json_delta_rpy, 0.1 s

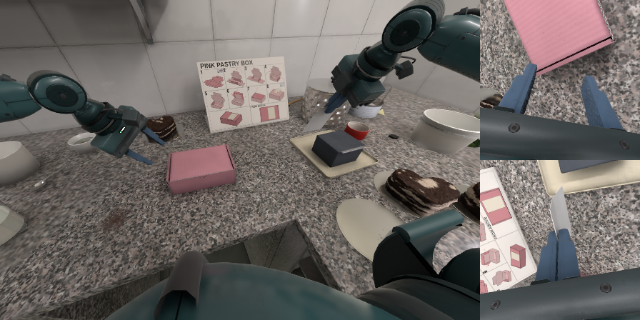R 467 -383 217, 47 1 -88, -88 -4 -47, 0. L 508 120 131, 24 -40 -89, -69 58 -44, 53. Base. Head -15 42. Camera 110 -22 412, 72 -19 -67, -26 -97 0

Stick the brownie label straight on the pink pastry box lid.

{"right": {"position": {"x": 2.6, "y": 22.2, "z": 0.1}, "rotation": {"roll": 0.2, "pitch": -1.4, "yaw": -0.4}}, "left": {"position": {"x": 6.1, "y": -6.2, "z": 5.2}, "rotation": {"roll": 0.1, "pitch": 4.1, "yaw": 5.3}, "grip": 0.16}}
